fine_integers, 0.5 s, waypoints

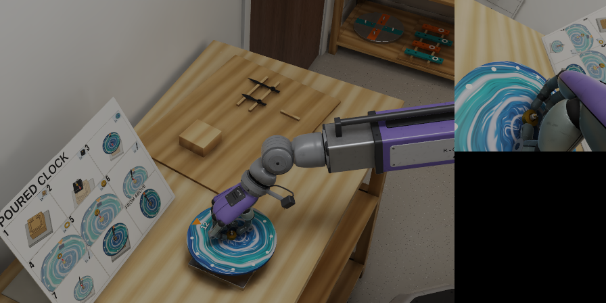R 652 233 67, 0 -2 -100, 77 63 -1, 8, tips 18 28 104, 18 67 105, 6 36 86, -8 32 78, -18 32 70. Base. Camera 390 1247 1369, 18 -69 -70, -96 -26 1
65181,23288,6733,13444,28346,-269,786,1753,2842,10415,1792,6685,10525,597,3572,8573,-848,3162,7812,-1837,3190,7046,0,0,0

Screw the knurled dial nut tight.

65426,23606,6878,-3585,31225,-30,814,1745,2838,10417,1743,6643,10438,617,3644,8677,-848,3146,7699,-1816,3200,7021,13,16,0
